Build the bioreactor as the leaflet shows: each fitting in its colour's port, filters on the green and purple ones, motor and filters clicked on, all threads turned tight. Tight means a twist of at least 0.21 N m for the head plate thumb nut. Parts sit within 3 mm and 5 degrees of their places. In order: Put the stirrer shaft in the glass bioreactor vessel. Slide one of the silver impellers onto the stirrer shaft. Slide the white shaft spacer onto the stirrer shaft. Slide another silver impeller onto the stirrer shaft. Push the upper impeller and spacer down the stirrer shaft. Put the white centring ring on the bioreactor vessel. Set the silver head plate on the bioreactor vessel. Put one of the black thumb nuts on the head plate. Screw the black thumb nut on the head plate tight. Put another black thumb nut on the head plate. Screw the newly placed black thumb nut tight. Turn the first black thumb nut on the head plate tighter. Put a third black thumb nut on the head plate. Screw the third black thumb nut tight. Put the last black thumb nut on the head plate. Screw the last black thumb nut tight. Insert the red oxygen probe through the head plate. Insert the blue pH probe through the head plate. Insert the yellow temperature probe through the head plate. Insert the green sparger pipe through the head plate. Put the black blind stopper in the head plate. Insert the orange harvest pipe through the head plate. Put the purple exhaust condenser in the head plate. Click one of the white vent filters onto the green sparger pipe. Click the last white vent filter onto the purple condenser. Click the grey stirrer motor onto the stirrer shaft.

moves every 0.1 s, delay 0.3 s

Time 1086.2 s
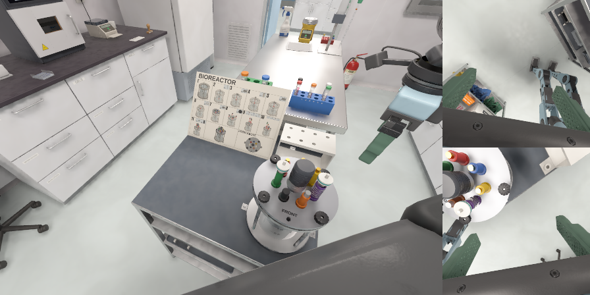C546 R582571316499600499572501570110e641540273 L388565256500600499596500528110e362543192 E484546

hold
hold
hold
hold
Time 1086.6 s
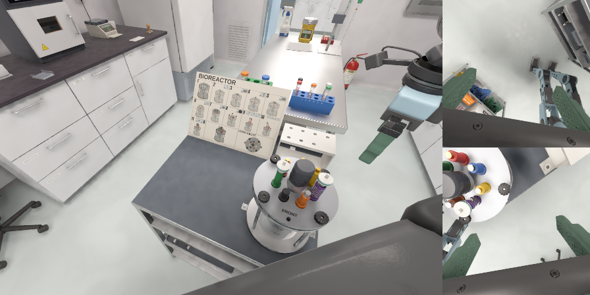C546 R582571316499600499572501570110e641540273 L388565256500600499596500528110e362543192 E484546

hold
hold
hold
hold
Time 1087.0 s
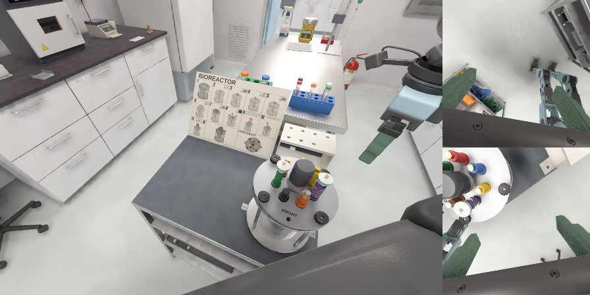C546 R582571316499600499572501570110e641540273 L388565256500600499596500528110e362543192 E484546

done
